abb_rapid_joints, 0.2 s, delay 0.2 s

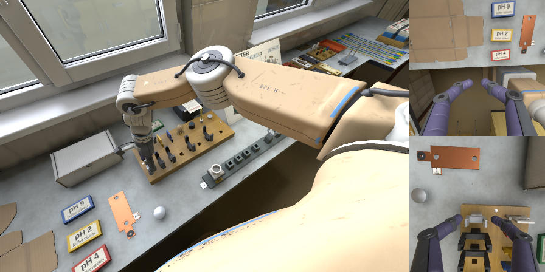R joints 83 -4 -113 49 -59 15 148, 461 -58 80, 0 17 -99, 100 0 0, 54, tips 0 -35 146, 0 35 146. L joints 116 58 -106 137 -84 14 -102, 274 330 248, -2 0 -100, 0 -100 0, 14, tips 0 16 146, 0 -15 147. Torso joints 585. Base. Head -35 51. Camera 80 -42 649, 51 -36 -78, -58 -82 0
T_ROB_R: MoveAbsJ [83.2,-4.3,-113.2,48.5,-59.4,14.6,147.8], vmax, fine, tool0;
T_ROB_R: g_MoveTo 53.7;
T_ROB_R: Set_thumb [0.0,-35.3,146.0];
T_ROB_R: Set_index [0.0,35.0,146.3];
T_ROB_L: MoveAbsJ [115.8,57.5,-106.4,137.3,-83.8,13.6,-101.6], vmax, fine, tool0;
T_ROB_L: g_MoveTo 14.1;
T_ROB_L: Set_thumb [0.0,15.7,146.2];
T_ROB_L: Set_index [0.0,-15.0,146.5];
Set_torso [585.3];
Set_base [0.0,0.0,0.0];
Set_head [-35.3,51.2];

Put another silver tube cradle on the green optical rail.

T_ROB_R: MoveAbsJ [83.3,-3.5,-112.8,49.8,-59.4,13.9,148.1], vmax, fine, tool0;
T_ROB_R: g_MoveTo 54.0;
T_ROB_R: Set_thumb [0.0,-36.1,146.0];
T_ROB_R: Set_index [0.0,34.8,146.3];
T_ROB_L: g_MoveTo 14.6;
T_ROB_L: Set_thumb [0.0,15.9,146.2];
T_ROB_L: Set_index [0.0,-15.4,146.6];
Set_base [0.1,0.1,0.0];
